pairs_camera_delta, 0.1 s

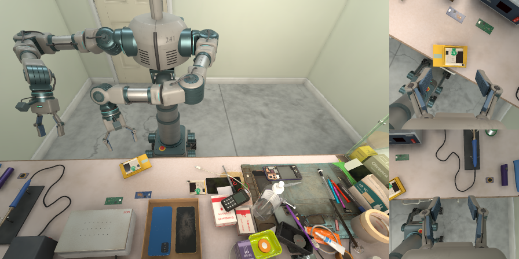R -563 14 703, -1 96 28, -100 1 -6, 60. L -295 64 742, 16 88 44, -86 34 -37, 90. Base. Camera 707, 3 -70 -72

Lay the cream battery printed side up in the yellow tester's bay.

R: position x=+0 y=+0 z=+0 | L: position x=-6 y=-19 z=-4 rotation rx=+0.2 ry=+0.1 rz=-0.2 | base forward=+0 left=+0 turn_left=+0.0
